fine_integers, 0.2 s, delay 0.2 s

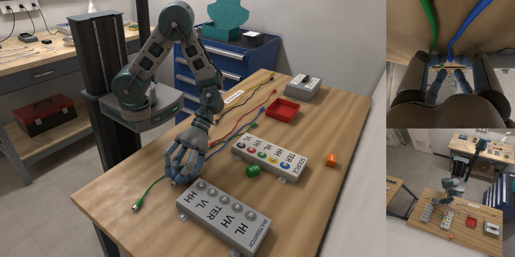R 463 -219 29, 7 -76 -64, 75 -38 54, 32, tips 0 -26 158, 25 0 158, 0 25 157, -25 0 157. Base. Camera 816 -606 583, -49 65 -58, 79 62 2
46312,-21909,2889,20728,9801,-3621,3168,0,-2558,15761,2520,0,15780,0,2511,15716,-2516,0,15718,0,0,0

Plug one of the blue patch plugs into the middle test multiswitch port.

46327,-21875,2634,20737,9824,-3586,2338,0,-2050,15759,1913,0,15779,0,2111,15716,-2116,0,15718,-4,0,-1
